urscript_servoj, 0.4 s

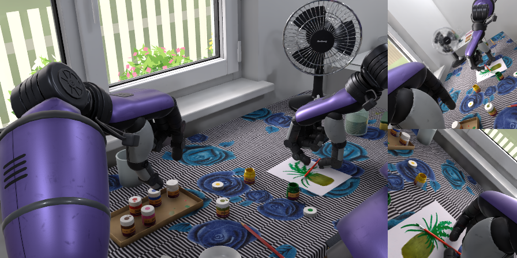R joints 66 48 -83 124 33 -70 66, 665 -200 3, 0 1 -100, 96 26 0, 5, tips 29 59 196, 32 105 198, 10 76 130, -17 70 115, -38 68 104. L joints 33 40 -13 109 87 -78 -37, 701 279 173, 12 -32 -94, -32 89 -34, 34, tips 26 -40 218, 27 -125 219, 11 -76 130, -17 -71 116, -37 -68 104. Torso joints 403. Camera 19 740 610, 72 -57 -40, -64 -77 -5
servoj([1.1588, 0.8424, -1.4551, 2.1628, 0.5697, -1.2294, 1.1543]) # right
rq_move(247) # right
set_thumb([0.029, 0.059, 0.196]) # right
set_index([0.032, 0.105, 0.198]) # right
set_middle([0.010, 0.076, 0.130]) # right
set_ring([-0.017, 0.070, 0.115]) # right
set_little([-0.038, 0.068, 0.104]) # right
servoj([0.5782, 0.6909, -0.2205, 1.9068, 1.5234, -1.3621, -0.6400]) # left
rq_move(204) # left
set_thumb([0.026, -0.040, 0.218]) # left
set_index([0.027, -0.125, 0.219]) # left
set_middle([0.011, -0.076, 0.130]) # left
set_ring([-0.017, -0.071, 0.116]) # left
set_little([-0.037, -0.068, 0.104]) # left
set_torso([0.403])

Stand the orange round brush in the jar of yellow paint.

servoj([1.1582, 0.8413, -1.4563, 2.1611, 0.5703, -1.2300, 1.1536]) # right
rq_move(255) # right
set_thumb([0.029, 0.065, 0.196]) # right
set_index([0.031, 0.098, 0.198]) # right
set_middle([0.011, 0.076, 0.130]) # right
set_little([-0.037, 0.068, 0.104]) # right
set_thumb([0.027, -0.040, 0.217]) # left
set_index([0.026, -0.125, 0.219]) # left
set_little([-0.038, -0.069, 0.104]) # left
